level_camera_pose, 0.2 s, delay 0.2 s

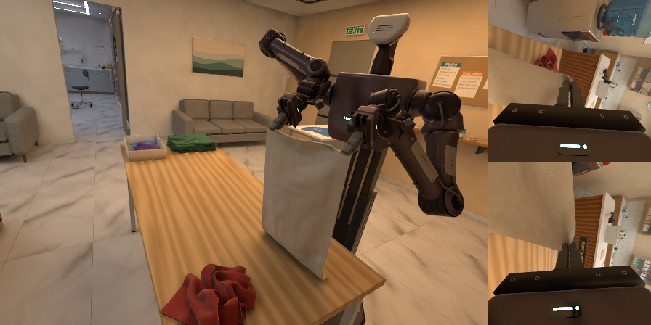R 118 169 772, -58 61 -54, -45 -79 -42, 4. L 291 168 583, -58 62 -53, -45 -79 -42, 4. Base. Camera 1423, 4 36 93, 99 -11 0
R529542443442561446455421458004 L573542396442562447455421458004 B500500500

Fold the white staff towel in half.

R530533443442561446455421458000 L573533396442561446455421459001
